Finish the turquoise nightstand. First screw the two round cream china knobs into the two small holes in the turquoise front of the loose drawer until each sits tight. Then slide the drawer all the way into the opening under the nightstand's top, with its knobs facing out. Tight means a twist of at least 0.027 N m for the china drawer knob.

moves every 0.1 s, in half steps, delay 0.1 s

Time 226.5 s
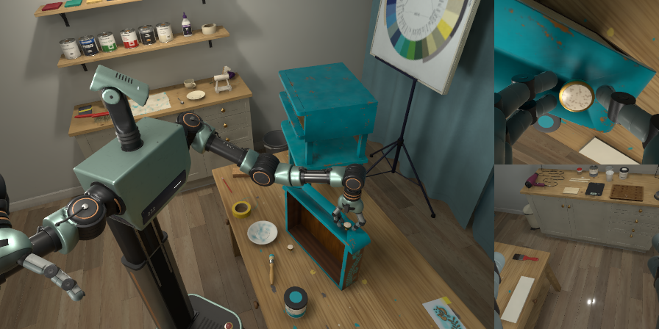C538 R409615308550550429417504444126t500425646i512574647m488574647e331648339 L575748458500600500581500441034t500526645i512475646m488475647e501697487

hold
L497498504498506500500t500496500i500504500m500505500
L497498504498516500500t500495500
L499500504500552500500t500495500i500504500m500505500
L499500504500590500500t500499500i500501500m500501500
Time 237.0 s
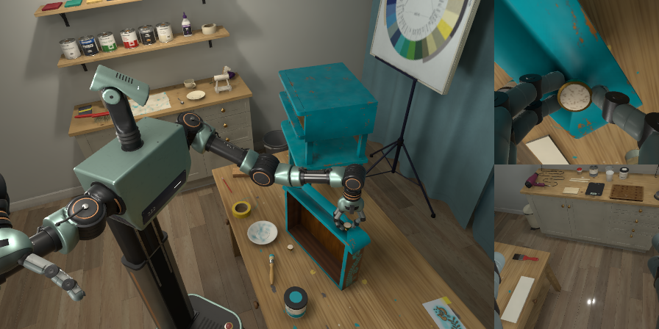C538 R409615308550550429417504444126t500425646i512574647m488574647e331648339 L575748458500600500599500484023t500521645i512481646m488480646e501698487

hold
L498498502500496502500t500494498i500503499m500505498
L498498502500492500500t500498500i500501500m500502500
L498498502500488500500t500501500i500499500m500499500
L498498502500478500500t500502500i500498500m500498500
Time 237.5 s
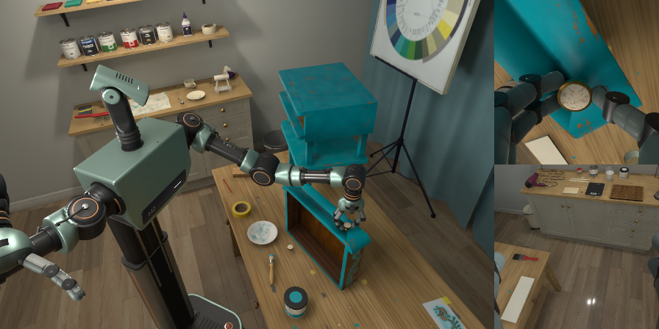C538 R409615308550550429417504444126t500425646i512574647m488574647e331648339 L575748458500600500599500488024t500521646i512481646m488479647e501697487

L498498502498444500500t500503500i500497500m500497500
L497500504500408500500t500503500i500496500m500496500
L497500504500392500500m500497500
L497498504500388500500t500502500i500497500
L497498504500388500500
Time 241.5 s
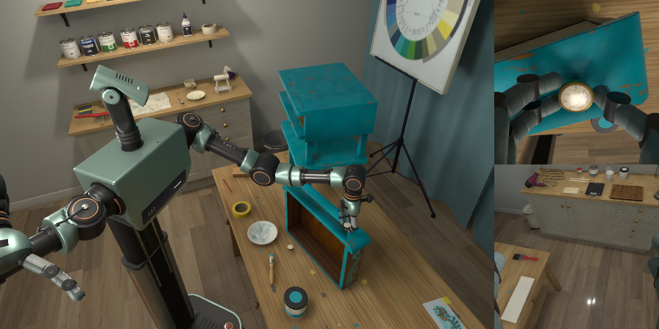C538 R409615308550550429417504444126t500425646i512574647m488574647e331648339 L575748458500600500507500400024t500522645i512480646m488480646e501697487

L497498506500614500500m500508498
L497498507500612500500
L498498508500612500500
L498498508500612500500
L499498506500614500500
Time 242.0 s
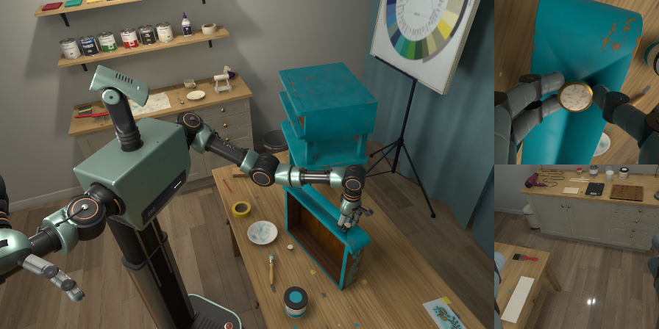C538 R409615308550550429417504444126t500425646i512574647m488574647e331648340 L575748458500600500418500443023t500521645i512481646m488480646e501697487

L499498506498612498500
L499498506498614498500
L499498506500614500500
L499498504500612500500
L499498504500612500500
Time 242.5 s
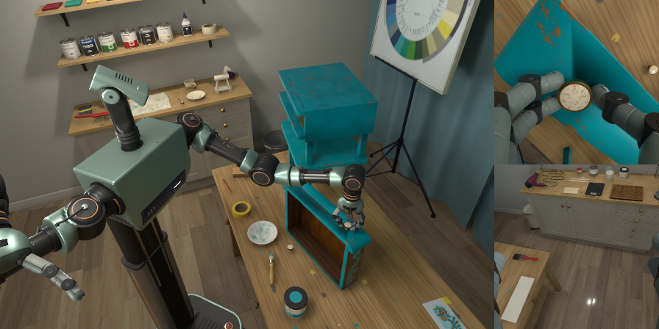C538 R409615308550550429417504444126t500425646i512574647m488574647e331648339 L575748458500600500409500541023t500520645i512481646m488480646e501698487

L499498504500614498500
L500498502500614498500
L500498502500614500500
L500498502500612500500
L500498502498614500500
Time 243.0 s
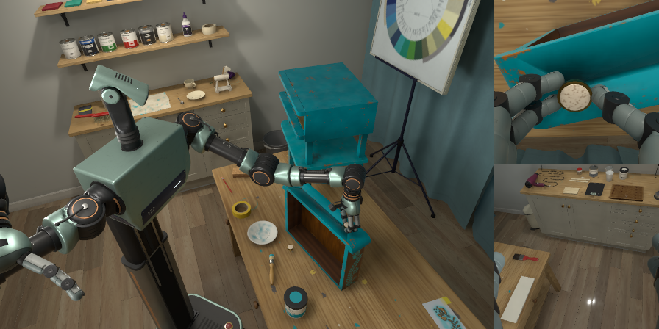C538 R409615308550550429417504444126t500425646i512574647m488574647e331648339 L575748458500600500488500599023t500520645i512481646m488480646e501697487

L500498502498614500500
L500498500500614498500
L500498500500612498500
L498498500500614500500
L500498502500616500500
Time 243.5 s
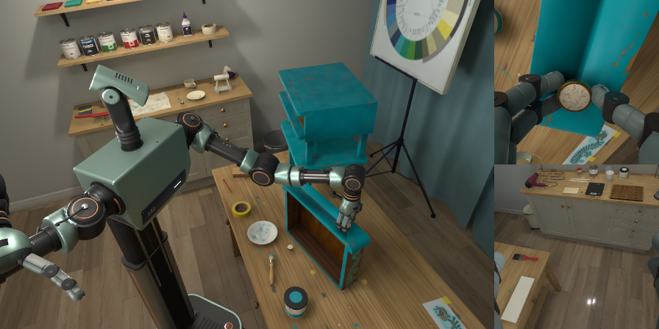C538 R409615308550550429417504444126t500425646i512574647m488574647e331648339 L575748458500600500579500561023t500520645i512481646m488480646e501698487

L498498502498614500500
L498498502498606500500
L498498502500566498500t500491498
L496498501500526498500
L496498501500504500500t500492497
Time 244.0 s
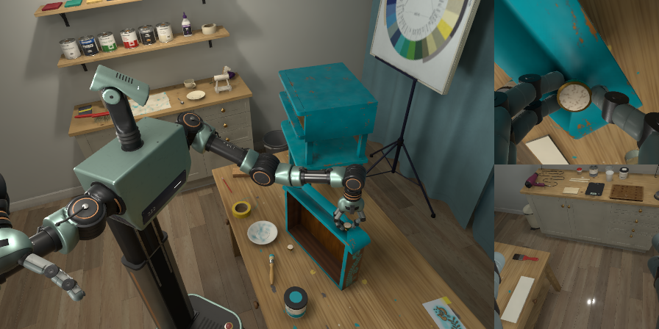C538 R409615308550550429417504444126t500425646i512574647m488574647e331648339 L575748458500600500599500484023t500520645i512481646m488480646e501697487

Lt500492497m500507498
Lt500493497i500503499m500506498
Lt500495498i500502499m500504498
L498498502500496500500t500498500i500501500m500502500
L498498502500492500500t500501500i500499500m500499500
L498496502500488500500t500502500i500498500m500498500
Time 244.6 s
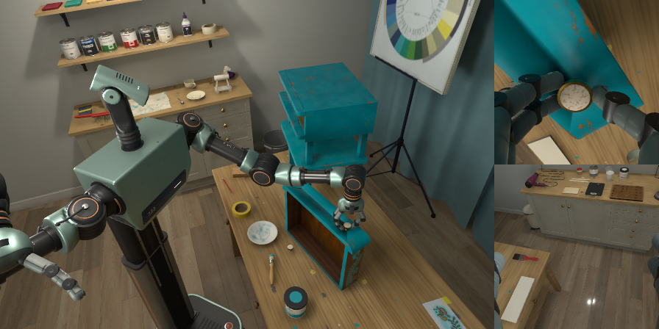C538 R409615308550550429417504444126t500425646i512574647m488574647e331648339 L575748458500600500599500485024t500521645i512481646m488480646e501697487

L497498504500478500500t500503500i500496500m500497500
L497498504500444500500t500503500i500496500m500496500
L497498504500408500500m500497500
L497498504500392500500t500502500
L497498504500388500500i500499501
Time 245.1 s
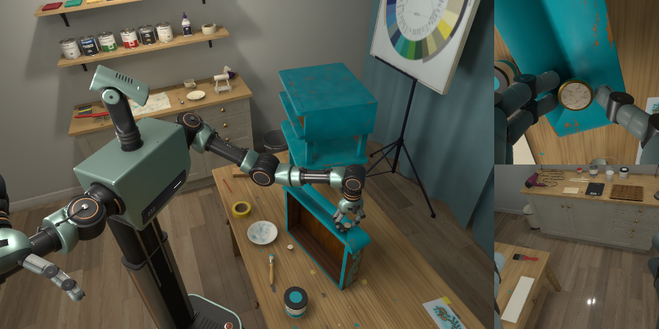C538 R409615308550550429417504444126t500425646i512574647m488574647e331648339 L575748458500600500597500525032t500525646i512477646m488475647e501697487

L497498504500388500500i500499501
L499498504498386500500
L499498504498388500500i500499500
L499498504500390500500
L498498502500390502500
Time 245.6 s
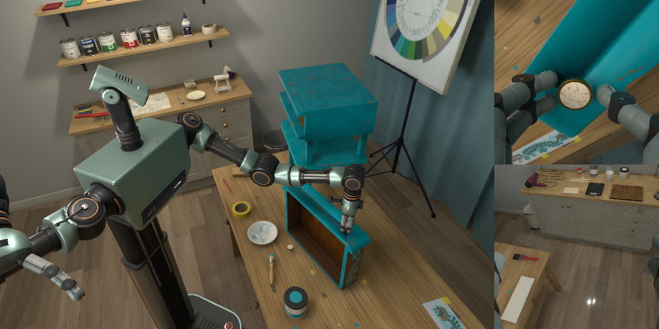C538 R409615308550550429417504444126t500425646i512574647m488574647e331648339 L575748458500600500529500596034t500526646i512475647m488475646e501698487

L498498502500386502500
L498498502500386500500
L497498504500388500500
L497500504500388500500
L499498504500386500500
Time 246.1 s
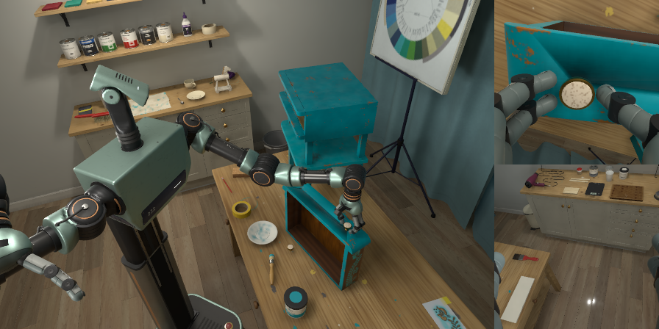C538 R409615308550550429417504444126t500425646i512574647m488574647e331648339 L575748458500600500434500575034t500526646i512474647m488475646e501697487

L498498502500388500500
L498498502498386500500
L497498504498390500500
L499498504500390500500
L497498504500386502500
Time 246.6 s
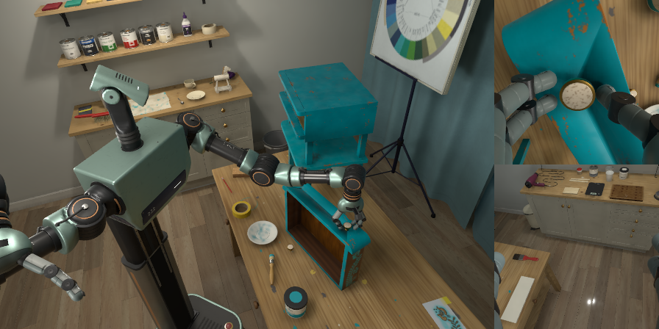C538 R409615308550550429417504444126t500425646i512574647m488574647e331648339 L575748458500600500401500483034t500526646i512474647m488475646e501698487

L498498502500386500500
L499498504500386500500
L497498504500388500500
L497498504500390500500
L498498502500388500500
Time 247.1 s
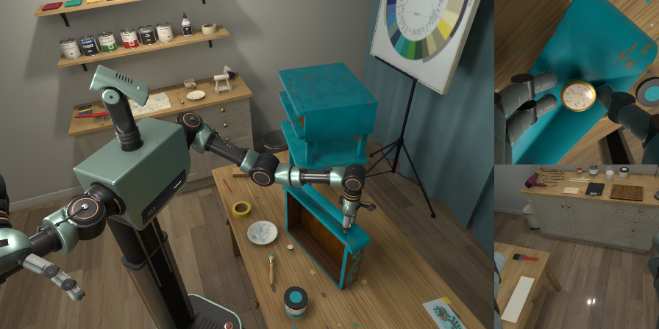C538 R409615308550550429417504444126t500425646i512574647m488574647e331648339 L575748458500600500464500407034t500526646i512474647m488475646e501697487

L498498502500386500500
L499498504500388500500
L497498504500390500500
L497498504498396500500
L497498504498432500500
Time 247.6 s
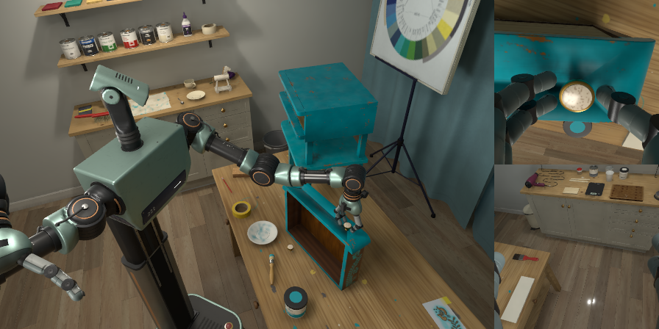C538 R409615308550550429417504444126t500425646i512574647m488574647e331648339 L575748458500600500560500420034t500526646i512474647m488475646e501697487

L499498504500474500500
hold
hold
L498500502500506500500t500495500i500504500m500504500
L498498502500516500500i500505500m500505500
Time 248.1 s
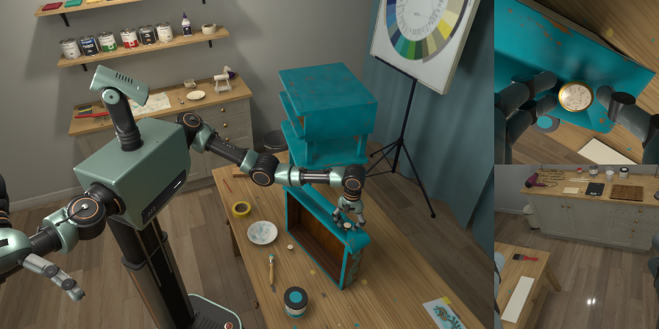C538 R409615308550550429417504444126t500425646i512574647m488574647e331648339 L575748458500600500581500442034t500526646i512474647m488475646e501698487

L497498504500552500500t500495500i500505500
L497498504500590500500i500501500m500501500
L497498504500610500500t500495498i500503499m500502499
L497498504500612500500t500491496i500505498m500505498
L497498506500614500500t500490496i500506498m500506498
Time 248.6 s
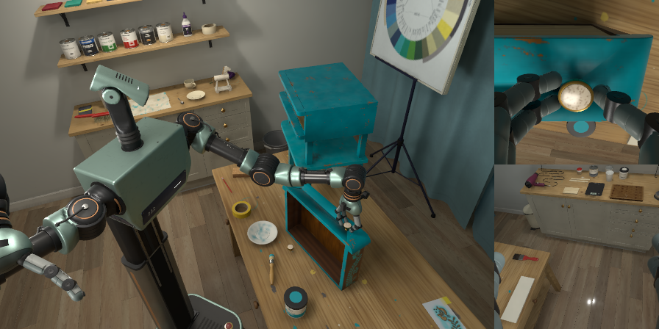C538 R409615308550550429417504444126t500425646i512574647m488574647e331648339 L575748458500600500538500407026t500522646i512479647m488479646e501697487

L497498506498614500500t500489496i500506498m500507498
L497498506498616500500m500507498
L499496506500612498500
L499496506500614498500
L499496506500612500500
